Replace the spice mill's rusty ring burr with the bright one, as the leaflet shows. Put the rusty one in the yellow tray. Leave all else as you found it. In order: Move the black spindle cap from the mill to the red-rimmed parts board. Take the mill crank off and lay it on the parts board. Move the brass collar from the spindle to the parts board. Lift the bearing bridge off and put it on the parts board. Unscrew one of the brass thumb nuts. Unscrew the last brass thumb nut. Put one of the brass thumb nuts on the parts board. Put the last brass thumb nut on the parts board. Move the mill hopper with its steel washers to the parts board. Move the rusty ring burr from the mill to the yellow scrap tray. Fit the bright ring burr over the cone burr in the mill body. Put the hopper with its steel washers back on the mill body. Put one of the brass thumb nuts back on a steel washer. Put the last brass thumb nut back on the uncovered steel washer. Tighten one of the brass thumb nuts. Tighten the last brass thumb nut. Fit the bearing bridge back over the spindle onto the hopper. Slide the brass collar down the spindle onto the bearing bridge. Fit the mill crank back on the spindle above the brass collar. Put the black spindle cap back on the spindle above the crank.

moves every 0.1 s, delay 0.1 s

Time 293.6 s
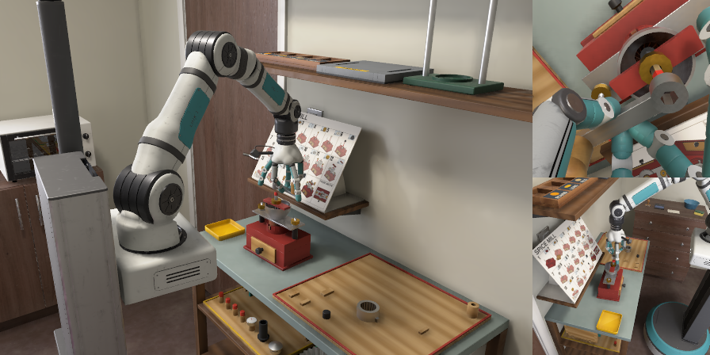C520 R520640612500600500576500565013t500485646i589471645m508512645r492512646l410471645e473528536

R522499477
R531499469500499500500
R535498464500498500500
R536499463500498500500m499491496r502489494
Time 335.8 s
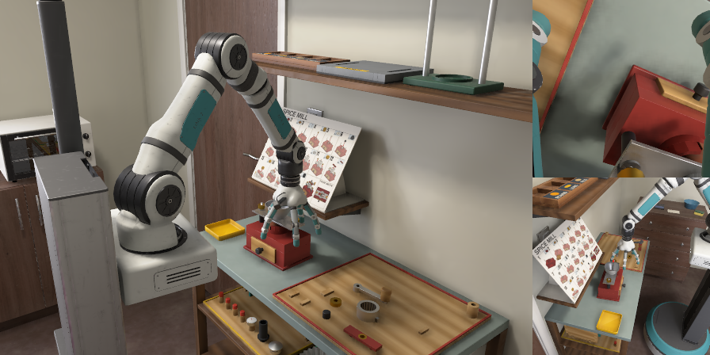C520 R522665589500600500482500598158t500410647i586472647m553573647r444569647l415472647e479529533

R483498482r503502500
R487498473
R494499471r506492505
R503500475r507488506
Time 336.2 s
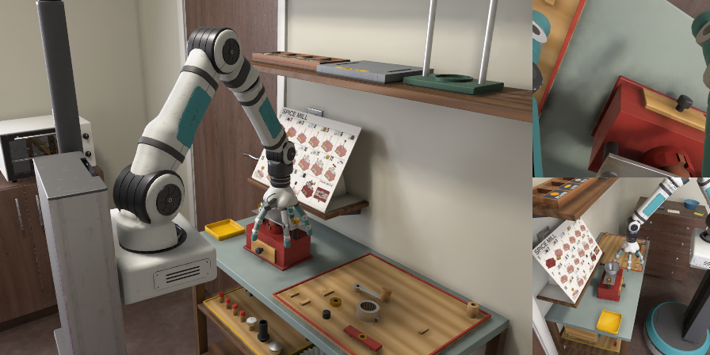C520 R514665583500600500480500598158t500409647i586472647m553573647r446584642l415472647e475524529

R513499489r502488505
R517499504r500495501
R516500517r497499500
R512499524
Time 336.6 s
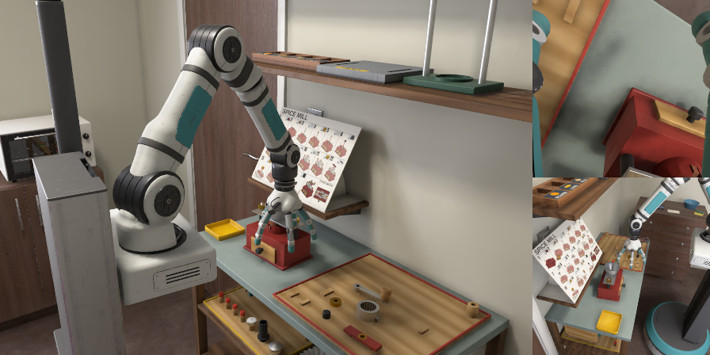C520 R520665580500600500480500598158t500410647i586472647m553573647r452569649l415472647e478526529

R505499525r494508497
R496499521r495513495
R486499508r499508497
R482498494r501504499
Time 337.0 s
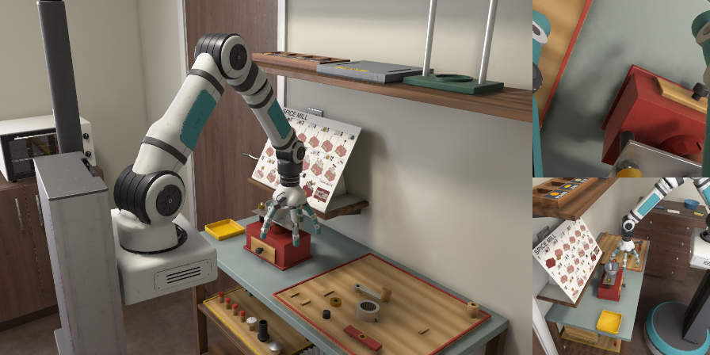C520 R521665590500600500481500598158t500410647i586472647m553573647r445572647l415472647e478529533

R484498481r502500501
R487499473r504497502
R495500472r503491504
R504499477r502491503
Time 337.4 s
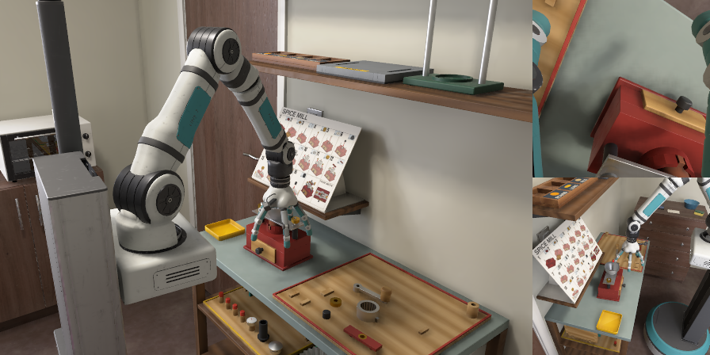C520 R514665584500600500480500598158t500409647i586472647m553573647r448580644l415472647e475525530

R512499490r500495501
R516499504r499499500
R516500517
R513499524
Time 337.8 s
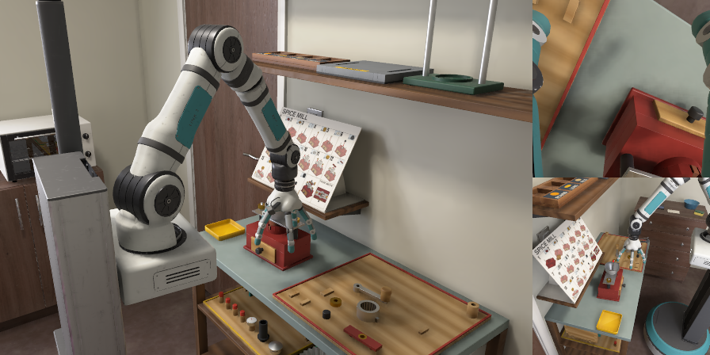C520 R520665581500600500481500598158t500410647i586472647m553573647r448568648l415472647e478526529

R504499524r499507498
R494499519r500508498
R486499507r502505499
R483499494r502502500
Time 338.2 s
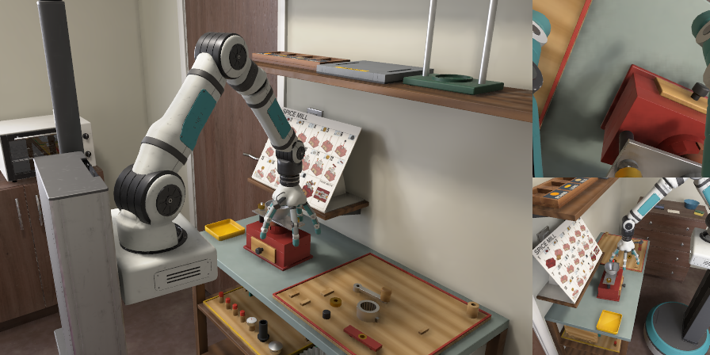C520 R521665590500600500481500598158t500410647i586472647m553573647r445573646l415472647e478529533

R484499481r502500500
R487499473r502496502
R495499472r502492503
R504499477r500493502
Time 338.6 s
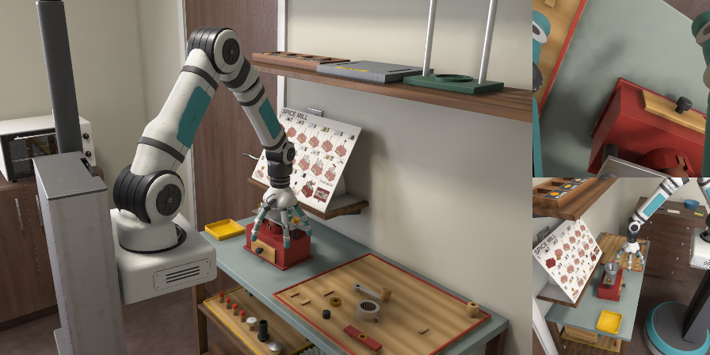C520 R514665584500600500480500598158t500409647i586472647m553573647r448578645l415472647e475525530

R511499490r499496501
R516499504r499499500
R516499517r499501500
R513499524
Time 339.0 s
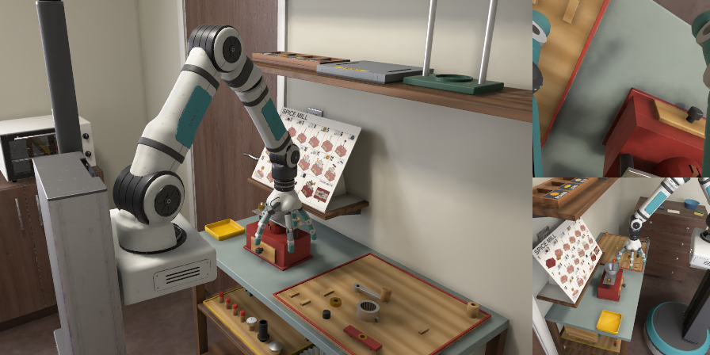C520 R519665580500600500480500598158t500410647i586472647m553573647r448571647l415472647e477525528

R504499524r500507498
R496499520r500508498
R494499510r503505499
R497499502r502502500
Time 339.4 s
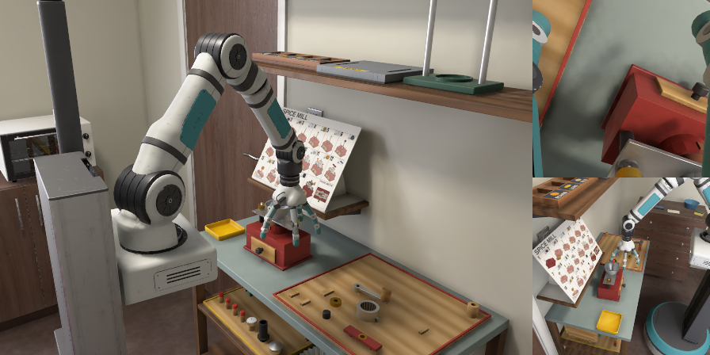C520 R521665590500600500481500598158t500410647i586472647m553573647r446573646l415472647e478529533

Rr501499500
hold
hold
hold
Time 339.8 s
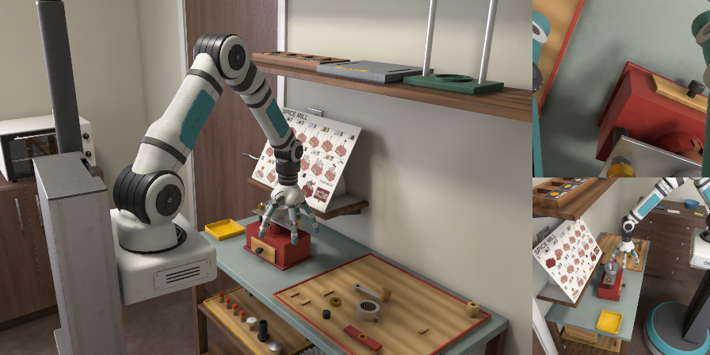C520 R521665591500600500481500598158t500409647i586472647m553573647r447573646l415472647e478529534

R500487499
R500474499500501500500
R498462500500505500500
R494456504500510500500
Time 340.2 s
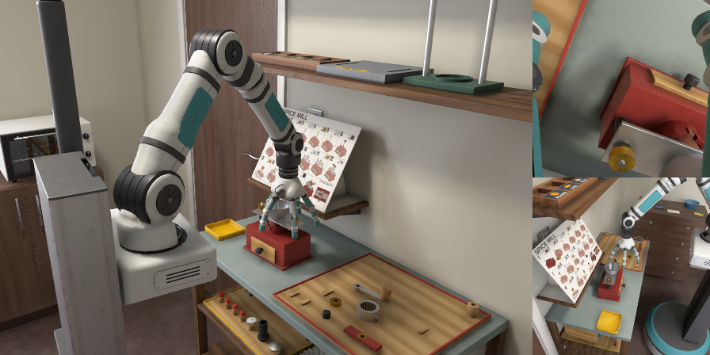C520 R521658591500600500482500598158t500409647i586472647m553573647r447573646l415472647e476527531

R489459511500512500500
R484468518500513500500
R480479523500515500500
R477488526500517500500
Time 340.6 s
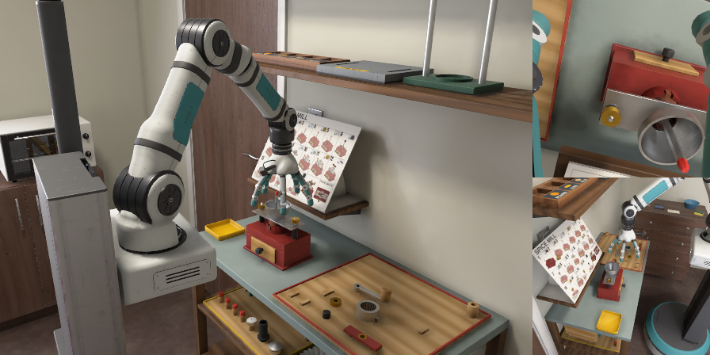C520 R514641599501600500505500600158t500409647i586472647m553573647r447573646l415472647e469521527

R472495532500517501500
R467499538500517501500
R465501541500516500500
R465501540501515500500
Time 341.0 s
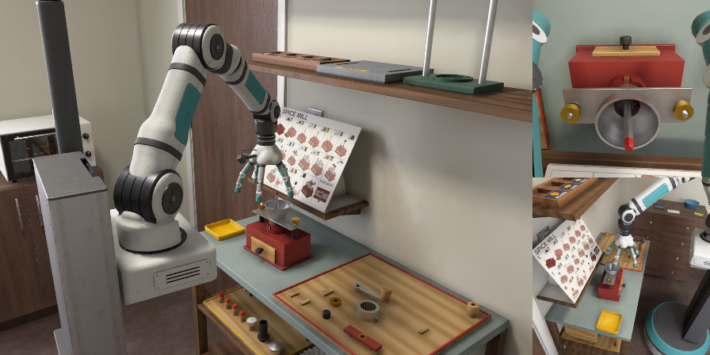C520 R502640613500600499528501596158t500409647i586472647m553573647r447573646l415472647e466524533

R469503534501516500500
R474507529501517500500
R478516524501515500500
R482525519501512500500
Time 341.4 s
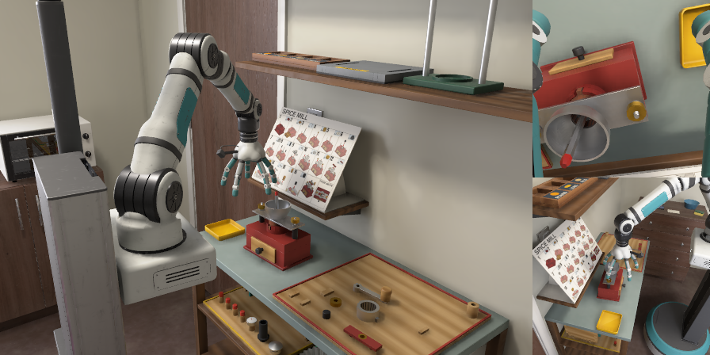C520 R488644630501600499553500585158t500409647i586472647m553573647r447573646l415472647e461531545

R490527511501510500500
R496524504501508501500
R499514500501504501500
R500503498501501500500
